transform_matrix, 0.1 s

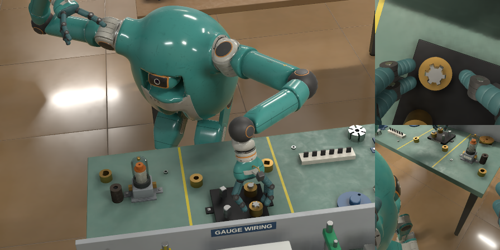R 229 -236 301, 35 80 -49, 93 -37 4, 126, tips 0 -75 146, 12 74 147, -12 74 147. L 566 485 48, 21 24 -95, 71 -70 -2, 49, tips 0 34 146, 12 -33 146, -12 -32 147. Base. Camera 1775 879 1360, -70 -34 -62, -40 92 -6
right matrix: 0.146 0.927 0.347 0.229 0.466 -0.374 0.802 -0.236 0.873 0.044 -0.486 0.301; gripper: 0.126; thumb: 0.000 -0.075 0.146; index: 0.012 0.074 0.147; middle: -0.012 0.074 0.147
left matrix: 0.671 0.711 0.209 0.566 0.670 -0.703 0.240 0.485 0.317 -0.021 -0.948 0.048; gripper: 0.049; thumb: 0.000 0.034 0.146; index: 0.012 -0.033 0.146; middle: -0.012 -0.032 0.147
base: 0.000 0.000 0.000

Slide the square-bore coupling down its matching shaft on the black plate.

right matrix: 0.146 0.927 0.347 0.229 0.466 -0.374 0.802 -0.236 0.873 0.045 -0.486 0.301
left matrix: 0.680 0.702 0.212 0.555 0.661 -0.712 0.237 0.484 0.317 -0.021 -0.948 0.082; index: 0.012 -0.032 0.147
